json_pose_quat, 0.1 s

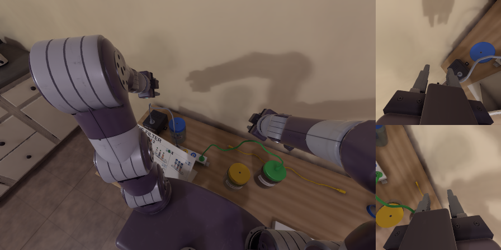R 439 -53 350, 64 16 -75, 77 -23 60, 44. L 426 389 371, 69 12 -72, -63 -39 -67, 44. Base. Camera 7 35 830, 53 25 -81, 42 -91 0
{"right": {"position": [0.439, -0.053, 0.350], "rotation": [0.155, 0.717, 0.602, 0.314], "gripper": 0.044}, "left": {"position": [0.426, 0.389, 0.371], "rotation": [0.252, -0.785, 0.491, -0.280], "gripper": 0.044}, "base": [0.000, 0.000, 0.000]}

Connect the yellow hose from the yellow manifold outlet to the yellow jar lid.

{"right": {"position": [0.440, -0.054, 0.349], "rotation": [0.154, 0.717, 0.602, 0.315]}, "left": {"position": [0.426, 0.388, 0.371], "rotation": [0.252, -0.786, 0.491, -0.280]}, "base": [0.008, -0.056, 0.000]}
